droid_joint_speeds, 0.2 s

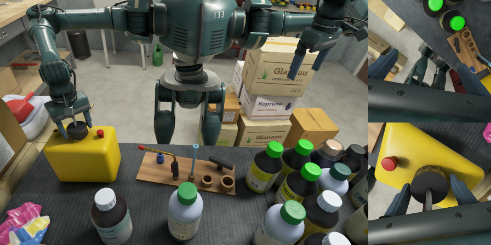R joints 91 80 -100 111 -93 82 169, 387 -397 221, 0 0 -100, 66 -75 0, 69. L joints 122 73 -90 121 -66 110 -95, 327 307 439, 1 0 -100, 52 -85 0, 110. Torso joints 442. Base. Camera 908 -79 731, -75 5 -66, 1 100 6

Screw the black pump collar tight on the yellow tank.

[-0.02, -0.01, 0.01, -0.02, -0.01, -0.01, -0.36, 0.37, 0.00, 0.00, 0.00, 0.00, 0.00, 0.00, 0.00, 0.00, 0.000, 0.000, 0.000, 0.00]
